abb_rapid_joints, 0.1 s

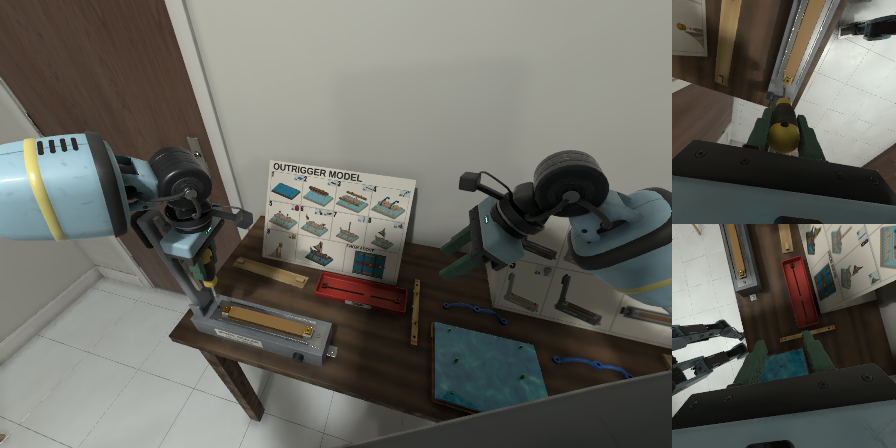R joints 42 59 -18 125 -95 91 -15, 391 -275 271, 22 41 -88, 88 -47 1, 50. L joints 112 29 -111 93 -87 81 -48, 498 176 229, 6 14 -99, -94 33 -1, 33. Torso joints 509. Base. Head -10 41. Camera 107 -15 642, 74 -14 -66, -18 -98 0
T_ROB_R: MoveAbsJ [41.7,59.4,-18.2,125.0,-95.3,91.4,-15.2], vmax, fine, tool0;
T_ROB_R: g_MoveTo 50.2;
T_ROB_L: MoveAbsJ [112.3,29.5,-110.6,93.0,-86.7,80.7,-47.5], vmax, fine, tool0;
T_ROB_L: g_MoveTo 32.6;
Set_torso [508.9];
Set_base [0.0,0.0,0.0];
Set_head [-10.4,41.0];

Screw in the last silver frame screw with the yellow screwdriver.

T_ROB_R: g_MoveTo 60.2;
T_ROB_L: MoveAbsJ [113.1,29.6,-111.7,93.8,-86.4,79.9,-20.1], vmax, fine, tool0;
T_ROB_L: g_MoveTo 0.0;
Set_base [-0.1,0.1,0.0];
Set_head [-10.5,40.9];
